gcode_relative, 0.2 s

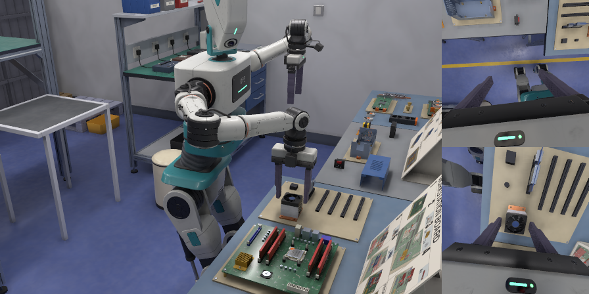R 406 -274 63, 0 1 -100, 100 -5 0, 76. L 308 163 258, 0 0 -100, 0 -100 0, 128. Base. Camera 643 -1477 756, -34 85 -40, 93 36 -2

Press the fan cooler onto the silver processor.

T1 G91 G1 X-0.1 Y0.1 Z-14.7
